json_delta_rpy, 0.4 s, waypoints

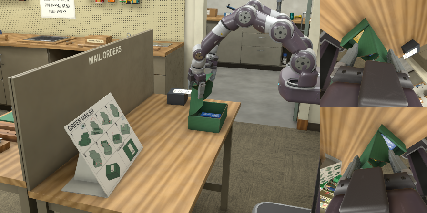R 551 -103 209, 12 27 -95, -70 -66 -28, 86. L 553 99 206, 12 -27 -95, 70 -66 28, 87. Base. Camera 146 1825 752, 31 -89 -34, -95 -33 -1

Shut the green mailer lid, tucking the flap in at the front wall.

{"right": {"position": {"x": -2.8, "y": 6.6, "z": -0.4}, "rotation": {"roll": 0.0, "pitch": -0.4, "yaw": 0.4}}, "left": {"position": {"x": -1.9, "y": -6.7, "z": -0.2}, "rotation": {"roll": -0.3, "pitch": -0.2, "yaw": -0.2}}, "base": {"forward": 0.0, "left": -0.1, "turn_left": 0.0}}
